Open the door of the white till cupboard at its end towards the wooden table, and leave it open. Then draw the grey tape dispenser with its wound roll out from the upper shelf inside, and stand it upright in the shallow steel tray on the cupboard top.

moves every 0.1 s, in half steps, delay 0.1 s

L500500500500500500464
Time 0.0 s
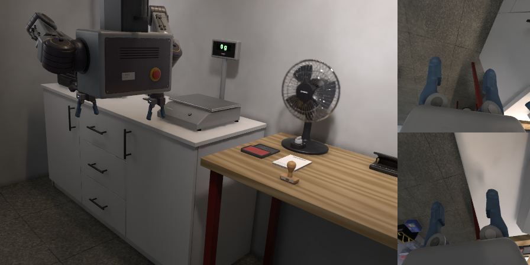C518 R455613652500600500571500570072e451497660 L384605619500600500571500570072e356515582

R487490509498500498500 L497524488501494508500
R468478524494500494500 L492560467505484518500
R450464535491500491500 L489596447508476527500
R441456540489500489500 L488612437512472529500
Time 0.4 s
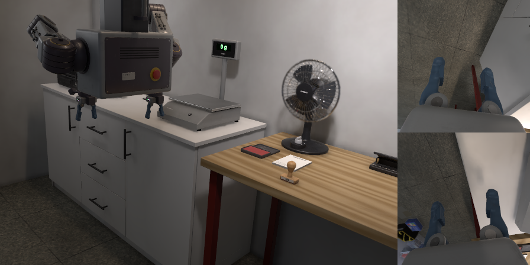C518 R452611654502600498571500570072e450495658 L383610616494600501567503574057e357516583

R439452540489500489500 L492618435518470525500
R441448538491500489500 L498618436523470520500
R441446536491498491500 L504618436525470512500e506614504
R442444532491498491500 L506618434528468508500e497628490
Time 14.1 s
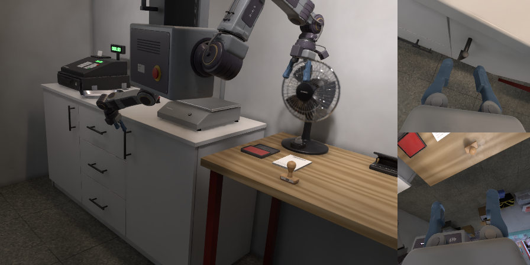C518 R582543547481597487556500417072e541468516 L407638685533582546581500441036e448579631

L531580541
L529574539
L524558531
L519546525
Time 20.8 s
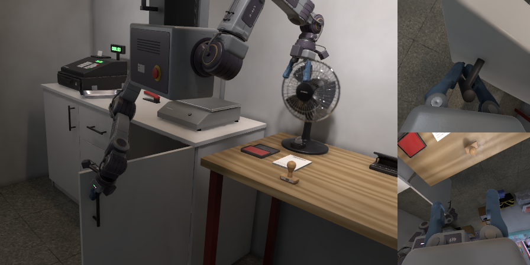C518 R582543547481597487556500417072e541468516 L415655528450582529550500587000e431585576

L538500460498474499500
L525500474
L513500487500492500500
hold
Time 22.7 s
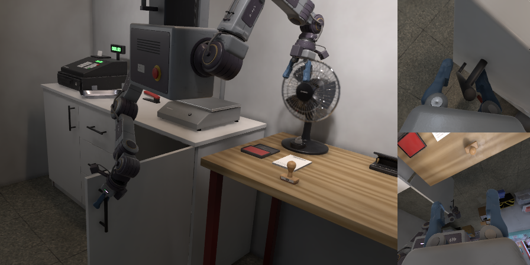C518 R582543547481597487556500417072e541468516 L422654520446582520535500594036e433585571

L508492496
L521484492
L538474485
L552464481
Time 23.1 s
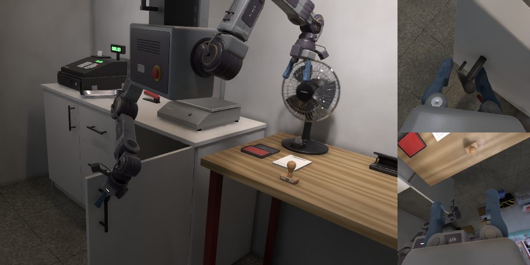C518 R582543547481597487556500417072e541468516 L424653520446582520535500594036e433585571

L560454477499500497500
L560446477494500494500
L550440481485502489500
L535434488476506482500
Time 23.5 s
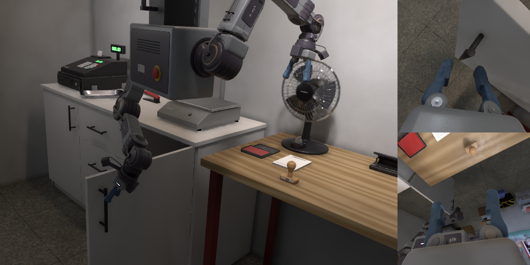C518 R582543547481597487556500417072e541468516 L434645516448584517534502594036e436585569

L515430499469510477500
L496424507466514476500e471508564
L474422515465520478500
L455424523466526483500
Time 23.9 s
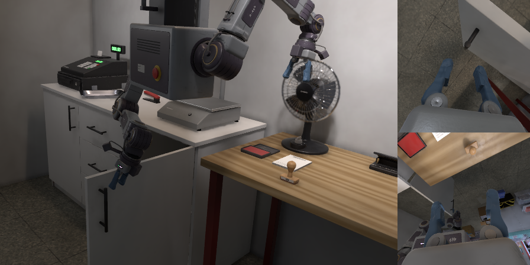C518 R582543547481597487556500417072e541468516 L437633516460592505540513591036e433587577

L435434533473534487500
L416448546477540493500
L401466558486544498500
L394486573493546502500
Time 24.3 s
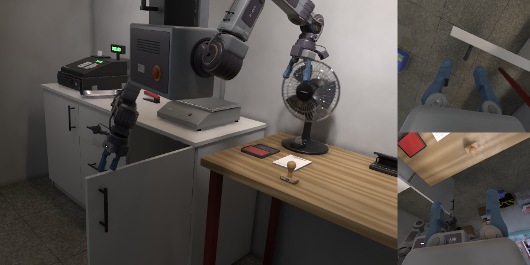C518 R582543547481597487556500417072e541468516 L426622521468595496558523578036e430587588

L394504586501546504500
L400518594507546504500
L409530601513544504500e489488553
L414538603518544504500
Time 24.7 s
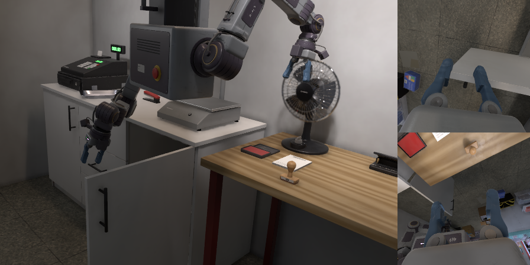C518 R582543547481597487556500417072e541468516 L409623535467594505576523560036e428586599

L421546601520544502500
L429550597521544499500
L438554589522544497500
L445556579521544494500
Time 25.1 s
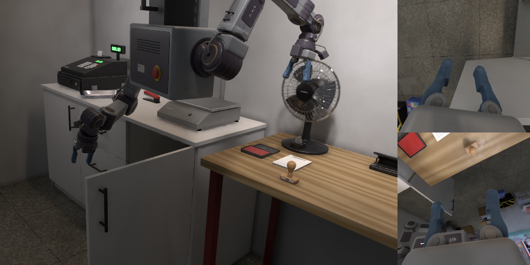C518 R582543547481597487556500417072e541468516 L396630551471593523589518542036e428585605

L453558569521542494500
L458558560521542492500
L463556549523542493500
L466552541524540491500
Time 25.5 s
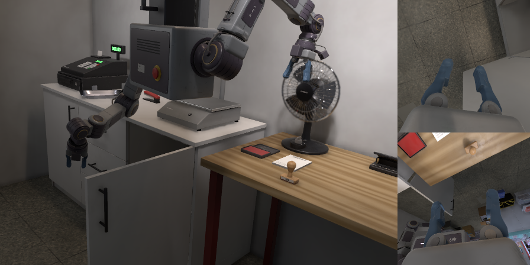C518 R582543547481597487556500417072e541468516 L388640562483590540597510521036e429586603

L470546534525540493500
L474538529525538495500
L474526527528538498500
L472514527529536501500
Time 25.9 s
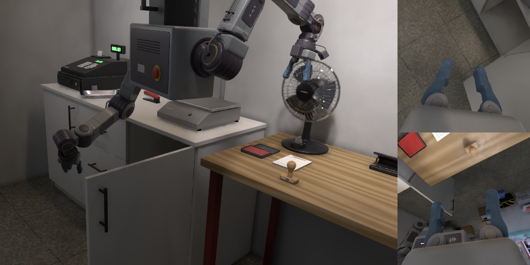C518 R582543547481597487556500417072e541468516 L384648568497583555600504499036e426586592

L476504522525530502500
L485500514516518501500
hold
hold
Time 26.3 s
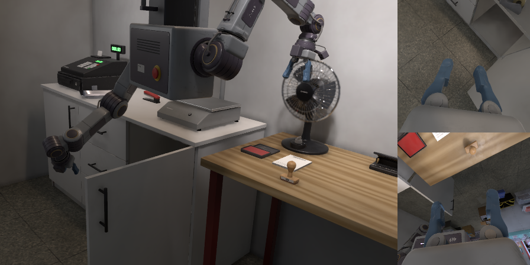C518 R582543547481597487556500417072e541468516 L380649571506575565598506484036e421582582

hold
hold
B499504495
B497516482
B495532464
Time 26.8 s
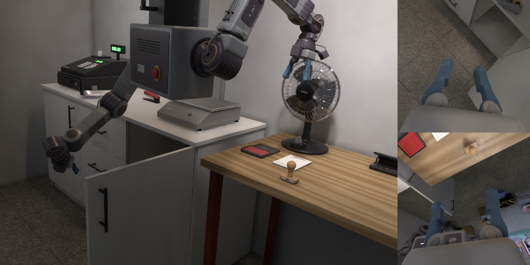C518 R582543546481597487555500417072e541468516 L380649573507575566598506483036e421582582

B493546448
B492554439
B492554438
B493547446
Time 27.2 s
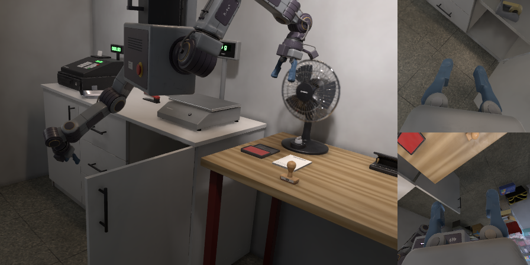C518 R569543545479597491542500409072e526468520 L373649601517575564595506468036e416582601

B495535460
B497518479
hold
hold
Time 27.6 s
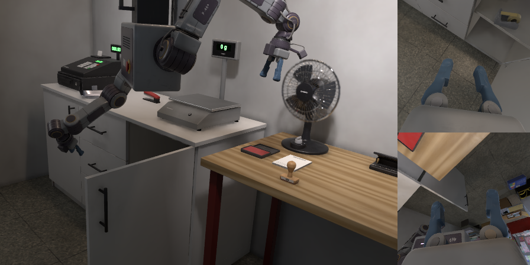C518 R560543546478597493533500406072e512468526 L371649622523575562591506459036e413582620

hold
hold
hold
hold
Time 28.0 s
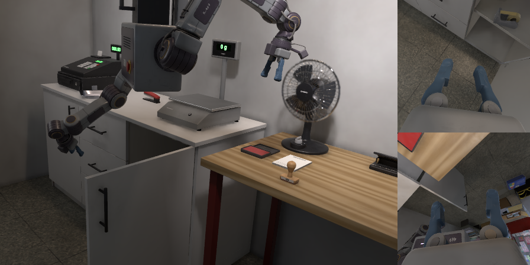C518 R561543545478597493533500406072e513468526 L371649620523575562591506459036e413582619

hold
hold
R500502500
R500508500e500508500 L500508500e500508500
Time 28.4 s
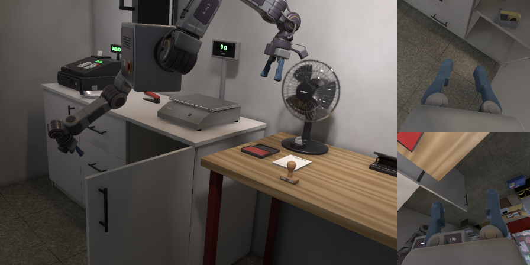C518 R561543545478597493533500406072e513468526 L371649620523575562591506459036e413582619

R500518500e500518500 L500518500e500518500
R500530500e500532500 L500532500e500532500
R500542500e500544500 L500544500e500544500
R500556500e502552500 L500556500e498550496
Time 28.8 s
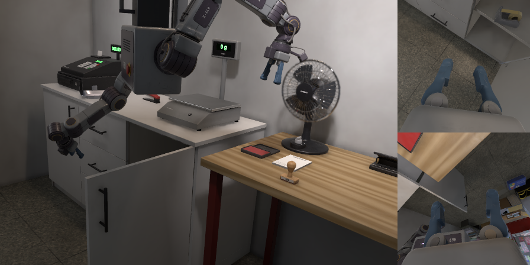C518 R561546545478597493533500406072e513470526 L371652620523575562591506459036e413584619

R500566500e504556500 L500566500e497552488
R500564500e504556500 L500564500e496552492
R500558500e502554500 L500558498e498552496
R500554500e500552500 L498554500e500552500
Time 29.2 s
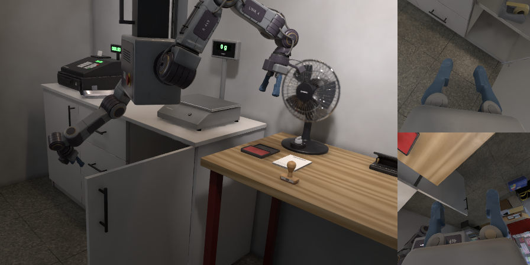C518 R561558545478597493533500406072e514482526 L371664620523575562591506459036e413595618

R500552500e498552500 L500550500e500554502
R500552500e498554500 L500552500e500554500
R500554500e500554500 L500554500e500554500
R500552500e500554500 L500554500e500554500
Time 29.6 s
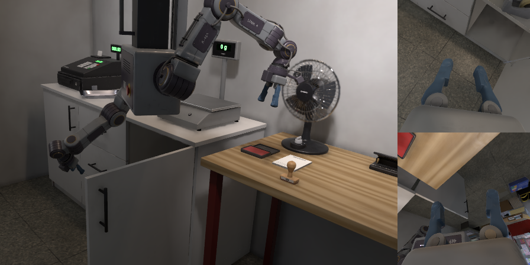C518 R561566545478597493533500406072e514488526 L371672620523575562591506459036e413602618

R500554500e500554500 L500554500e500554500
R500554500e500554500 L500554500e500554500
R500552500e498554500 L500552500e500554502
R500554500e500554500 L500554500e500554500
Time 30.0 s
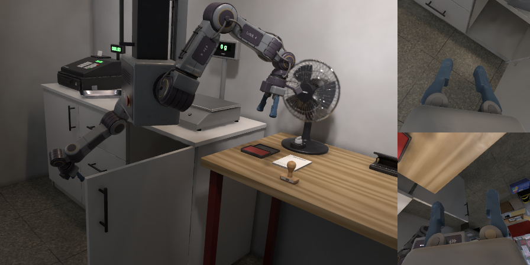C518 R561575545478597493533500406072e514497526 L371681620523575562591506459036e413611618

R500552500e500554500 L500552500e500554502
R500554500e500554500 L500554500e500554500
R500552500e500554500 L500552500e500554502
R500552500e500554500 L500552500e500554502
